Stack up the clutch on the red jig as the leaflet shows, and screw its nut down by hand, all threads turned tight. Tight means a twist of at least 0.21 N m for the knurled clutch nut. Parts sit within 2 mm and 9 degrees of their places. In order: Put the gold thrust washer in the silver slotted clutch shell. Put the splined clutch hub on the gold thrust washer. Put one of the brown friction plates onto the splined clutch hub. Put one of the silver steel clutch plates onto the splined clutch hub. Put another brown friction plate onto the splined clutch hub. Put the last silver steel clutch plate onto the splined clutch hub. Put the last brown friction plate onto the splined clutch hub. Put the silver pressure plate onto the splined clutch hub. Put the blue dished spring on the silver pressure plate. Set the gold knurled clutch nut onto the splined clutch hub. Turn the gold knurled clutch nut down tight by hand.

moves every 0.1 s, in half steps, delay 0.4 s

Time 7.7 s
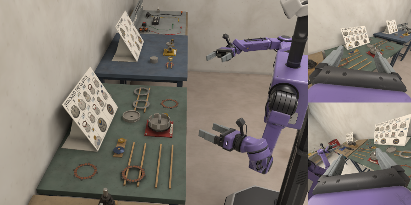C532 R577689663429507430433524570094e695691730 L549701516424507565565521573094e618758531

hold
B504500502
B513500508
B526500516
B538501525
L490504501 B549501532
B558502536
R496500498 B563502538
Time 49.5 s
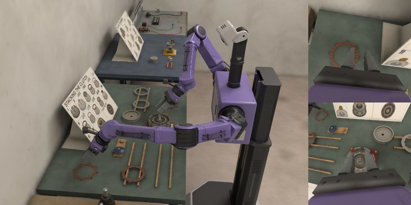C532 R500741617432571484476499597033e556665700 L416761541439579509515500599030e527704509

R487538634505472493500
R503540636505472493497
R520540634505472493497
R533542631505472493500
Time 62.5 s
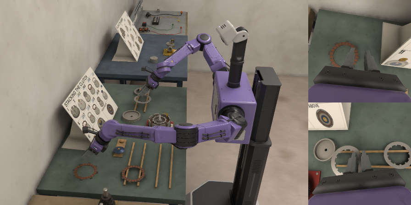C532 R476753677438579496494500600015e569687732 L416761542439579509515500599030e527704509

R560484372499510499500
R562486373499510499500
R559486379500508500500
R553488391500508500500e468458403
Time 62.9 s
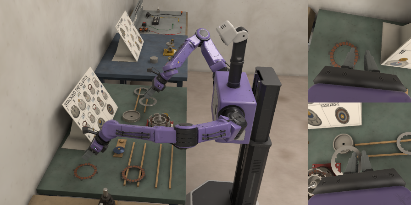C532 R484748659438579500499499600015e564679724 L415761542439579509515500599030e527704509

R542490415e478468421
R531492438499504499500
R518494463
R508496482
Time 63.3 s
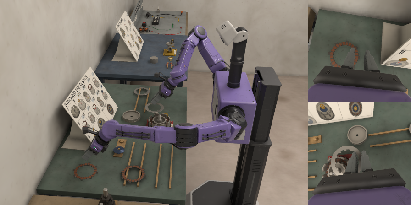C532 R494746639438579504505499600015e557670709 L415761541439579509515500599030e527704509

hold
hold
R501500499
hold
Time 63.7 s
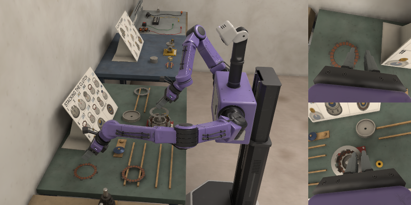C532 R500744627439579505508499600015e554666697 L416761541439579509515500599030e527704509

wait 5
R500510500503500500500
R500522500508500501500
R500536500511500501500
R500540500513500499500
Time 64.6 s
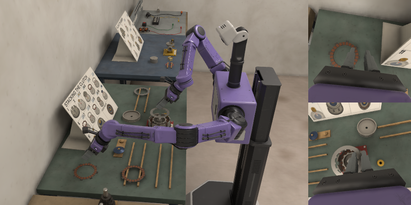C532 R501744626439579505508500600015e553666697 L415761541439579509515500599030e527704509

R499540499
R499534499
R500526500
R500518500
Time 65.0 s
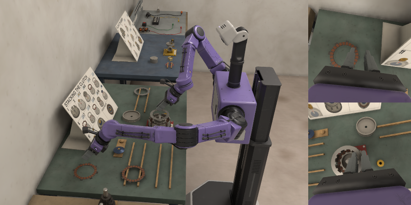C532 R501748626439579509508495600015e552665694 L416761541439579509515500599030e527704509

R500512500
hold
R501504501
hold
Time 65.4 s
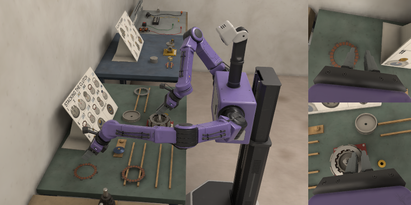C532 R500754626439579511508493599015e549666690 L415761541439579509515500599030e527704509

R501500504
R500500503500500500510
hold
hold
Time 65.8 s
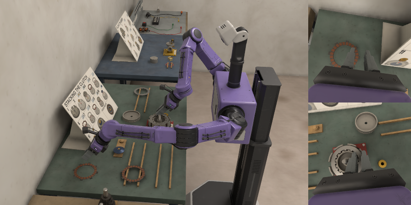C532 R500755626439579511508493599015e548667689 L415761541439579509515500599030e527704509

hold
hold
hold
R503474500 L501514499
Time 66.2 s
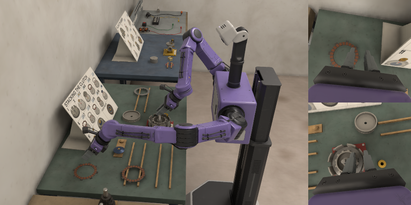C532 R500755626439579511508493599025e548667690 L415761541439579509515500599030e527704509

R500448506500502500500 L503528497
R494434535499506501500 L503540497
R486440571499510501500 L501542499500498500500
R476466606497512500500 L500538500
R472490626497514500500 L499530501
R470508636497516500500e551524591 L500520500
R472518637499518501503 L500512500
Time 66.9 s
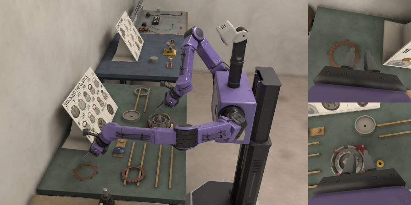C532 R500749627439579511509493599025e551665693 L416764541439579509515500599030e527705508

R471520640499518501500 L501508499
R471522640499518501500 L500506500
R471524640499518501500
R471524640499518501500 L499502501500500500478
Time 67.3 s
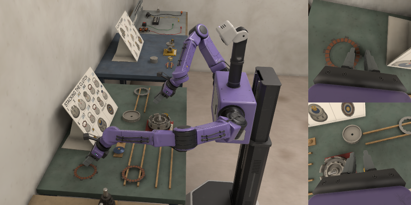C532 R496745646440579514516495599025e559668708 L416770541439579509514500599030e526707509

R471524640499518501500
R470524638499516501500
R471524640499516501500e549576561
R470524641499518501500e543594561
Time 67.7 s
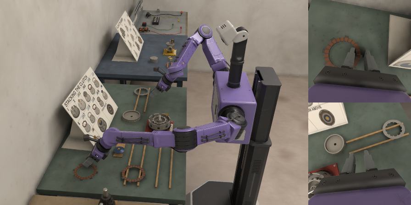C532 R491748668441579518526497597028e568674722 L416771541439579509514500599030e526708509

R470524641499518501500e536608556
R470524641500518500500e531598544
R473524633500516500500
R476520620501516501500
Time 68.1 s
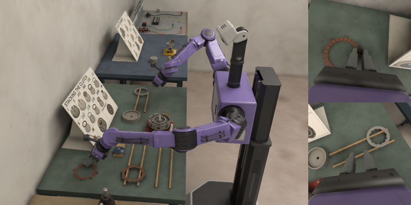C532 R486752691443579522534498594028e576684733 L416771541439579509514500599017e526708509

R483516595501512501500 L501500499
R487510570501510501500
R492506542
R494502524
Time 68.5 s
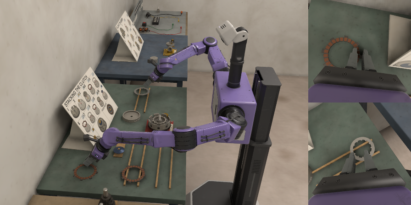C532 R480757715445579527543500590028e583703742 L416771541439579509514500599017e526708509

hold
hold
hold
hold
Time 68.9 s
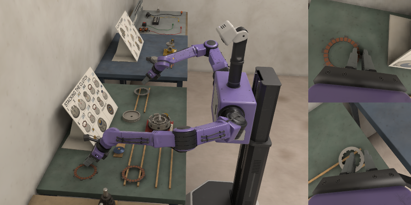C532 R478758726446579529548500588028e585705743 L416771541439579509514500599017e526708509

L503474503500504500500
L507446507500508500500
L523416523500514500500
L544402538500518500500
L569412560500520500500
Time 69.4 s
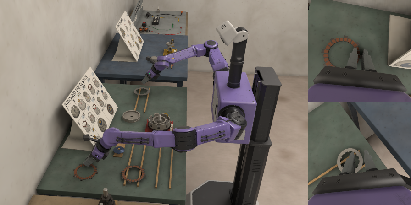C532 R478759727446579530548500588028e585705743 L416771541439579509514500599017e526708509

L586428576500522500500
L598454587500522500500
L605472592499522499500
L608484595500522497500
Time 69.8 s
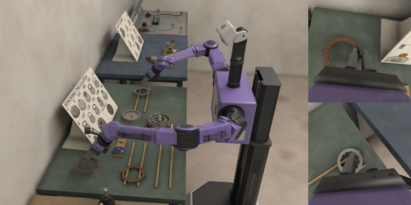C532 R478759727446579530548500588028e584705743 L419760544439579512520500598017e529704506

L610490595501522499500
L610492595501522499500
L612492596500522500500
L610492598500522500500
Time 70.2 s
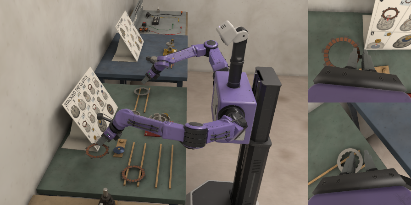C532 R478758727446579530548500588028e584705743 L433751557441578519532501595017e536698501

L610492598500522500500
L612492596500522497500
L610492595499524499500
L610492595499524499500
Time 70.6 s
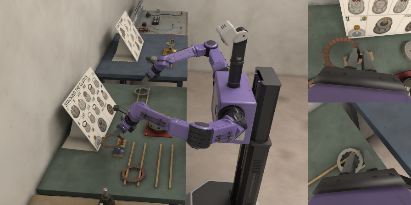C532 R478758727446579530548500588028e584705743 L451749572444578527543500590017e540696498

L610492595500524500500
L610492595501522499500
L610492595501522499500
L610492595501522499500
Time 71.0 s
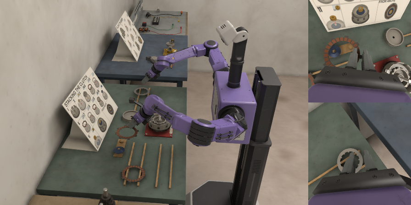C532 R478758727446579530548500588028e584705743 L471747590448579534555501583017e541691500

L610492595500522500500
L605492589500522500500
L594492580500520500500
L574494563501516499500
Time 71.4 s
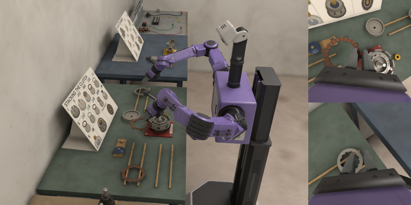C532 R478758727446579530548500588028e584705743 L486746604452579539564501577017e539688504

L553496544501512499500
L532498528
hold
L508500506
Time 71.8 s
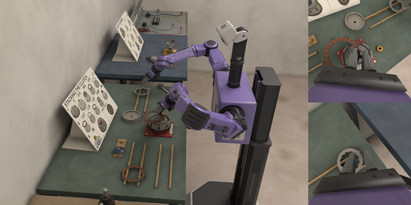C532 R478758727446579530548500588028e584705743 L503745618457579544573501569017e535683513

hold
hold
hold
L497510503501500499500
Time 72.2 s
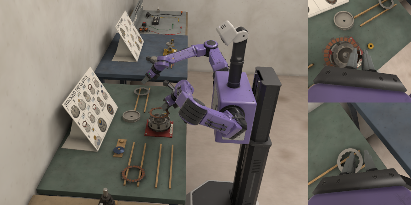C532 R478758727446579530548500588028e584705743 L510744624460579547576500565017e534681517

L496522504503498497500
L496536504503498495500
L497542503505498493500
L500540500
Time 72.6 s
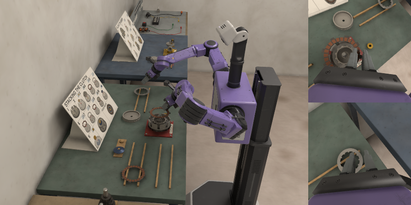C532 R478758727446579530548500588028e585705743 L510744625460579547576500565017e534681517

L503536497
L503528497
L503518497
L501512499
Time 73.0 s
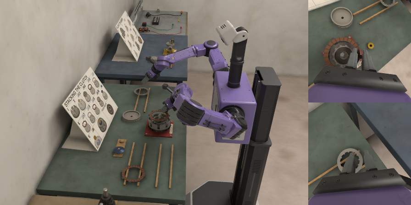C532 R478759727446579530548500588028e585705743 L510750625462579548575497566017e531683518

L501508499
hold
L501502499500500500510
L500500500500500500509
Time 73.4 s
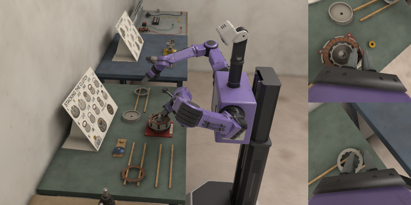C532 R478758727446579530548500588028e585705743 L510754625462579549575496566017e530685518

hold
hold
hold
hold
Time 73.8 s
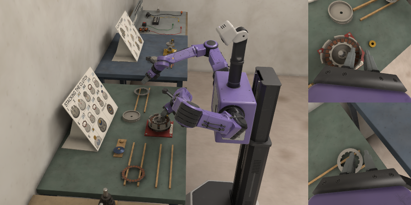C532 R478758727446579530548500588028e585705743 L510755625462579549575496566027e530685518

R499512499 L500476500
R496526498 L497450497500498500500
R496540498 L488422481500492500500
R496544498 L477414456500486500500
R499538499 L456434426499482499500
R500530497 L439464404497478500503
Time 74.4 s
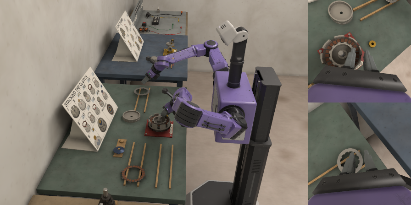C532 R478759727446579530548500588028e584705743 L510755625462579549575496566026e530685518

R501520499 L429494389496478498500
R500514500 L425512382497476500500
R500510500 L428522379497476500500
R500506500500500500472 L435526376497476500500
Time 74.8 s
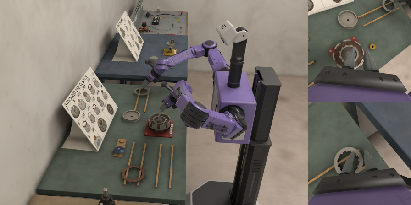C532 R477765727446579530548500588028e582705742 L507742619459579546571496570026e536682512

L443528372496476498500
L449528369496476498500
L456530365496476498500
L463532365496476498500
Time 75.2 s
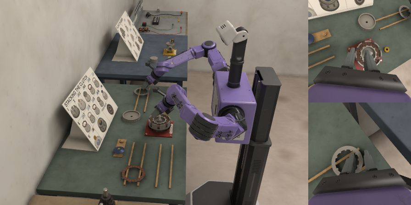C532 R477768727446579530548500588028e582706742 L495742601454579540562496579029e544688499

L467532363496474498500
L467534363496474498500
L462534366494474500500
L454534370494474500500
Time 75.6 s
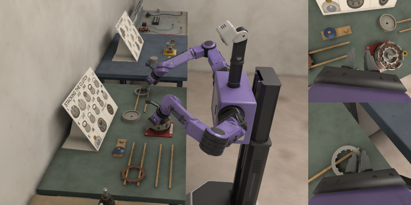C532 R477769727446579530548500588014e582706742 L487746580450580533551497586029e553698488

L454534381494476500500
L456532392497478500500
L466530416497484500500
L475524439497488500500
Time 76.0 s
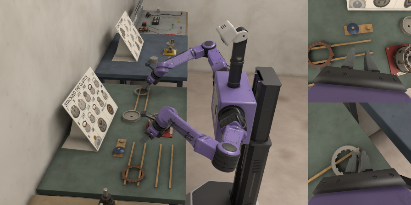C532 R477769727446579530548500588014e582706742 L480752556446581523537498593029e566712480

L487516464497492500500
L493508480
hold
hold
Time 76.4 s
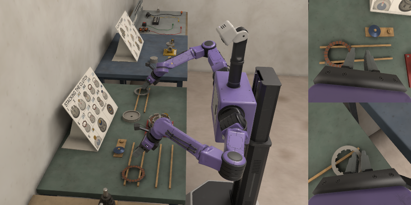C532 R477769727446579530548500588014e582706742 L474756540444581517528499596029e570717478

hold
hold
R502474496500498500500
R504448489500494500500
